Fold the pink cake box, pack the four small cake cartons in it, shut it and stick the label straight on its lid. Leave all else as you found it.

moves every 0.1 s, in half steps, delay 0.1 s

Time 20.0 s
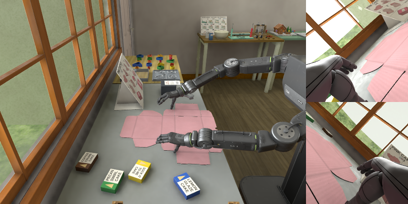C529 R520668543450585483419447473080t513490603i518589604m503590605r489590602l476588586e628616574 L518668447451585519579552469081t512505604i517412605m503410606r489410602l476412586e629631414

Lt500501500
hold
hold
Rt499499500
hold
Lt501501500
hold
Rt499498499 L504498502
Lt501502499
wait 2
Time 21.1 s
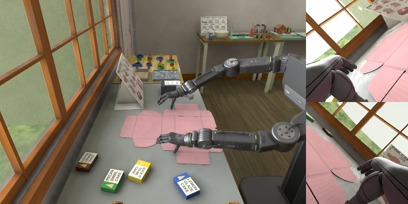C529 R520668543450585483420447473080t512489603i518589604m503590605r489590602l476588586e628616574 L518668447451585519579552469081t513505604i517412605m503410606r489410602l476412586e629631414

Lt501500500
Rt500499500
R509502497 L507498502
R524504494 L521498499
R541504494 L538498500t501501500
R554502499 L555498500
R564500504t504495498 L566498501
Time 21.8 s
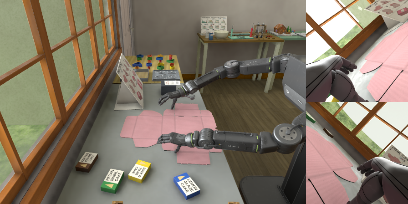C529 R523668542450585483419448473080t509493604i518589604m503590605r489590602l476588586e631621578 L520668447451585519579552469080t514504604i517412605m503410606r489410602l476412586e630631410

R572500501t504493498 L576498500
R579500500t504493498 L581498498
R584500499t505493498 L584498496501500501500
R584500499 L584498496
R581500496t503494498 L579498497
